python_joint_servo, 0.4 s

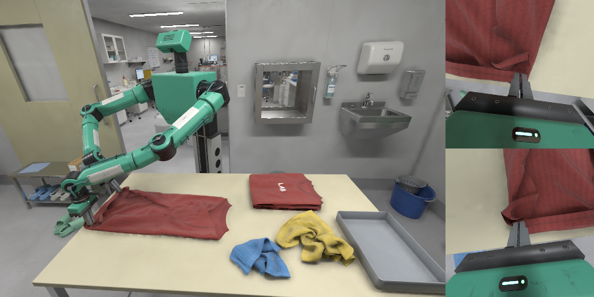R joints 69 41 -102 95 -83 55 -72, 510 -145 30, -20 38 -90, 88 47 0, 3. L joints 64 -6 -78 36 63 -78 -21, 715 -34 30, 0 0 -100, 88 47 0, 4. Torso joints 736. Base. Camera 964 848 679, -76 -50 -42, -54 84 -4
right.servo_j([1.202, 0.722, -1.789, 1.650, -1.452, 0.960, -1.264])
right.gripper.move(0.003)
left.servo_j([1.126, -0.097, -1.358, 0.625, 1.100, -1.356, -0.360])
left.gripper.move(0.004)
torso.move(0.736)
base.move(0.000, 0.000, 0.000)

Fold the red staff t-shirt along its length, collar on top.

right.servo_j([1.207, 0.722, -1.791, 1.650, -1.453, 0.967, -1.260])
right.gripper.move(0.028)
left.servo_j([1.128, -0.097, -1.351, 0.622, 1.104, -1.355, -0.357])
left.gripper.move(0.027)
